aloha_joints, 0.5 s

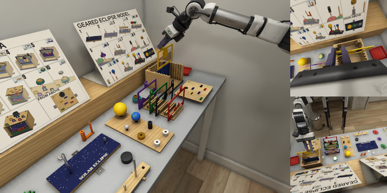R joints 67 86 -76 90 -104 63 15, 898 -196 988, 66 11 -74, 15 -99 -1, 19. Torso joints 605. Base. Camera 348 462 1260, 60 -58 -55, -71 -70 -4
[1.167, 1.495, -1.319, 1.567, -1.815, 1.103, 0.256, 0.17, 0.605, 0.000, 0.000, 0.000]

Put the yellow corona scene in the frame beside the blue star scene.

[1.169, 1.478, -1.332, 1.551, -1.825, 1.085, 0.236, 0.00, 0.605, 0.000, 0.000, 0.000]
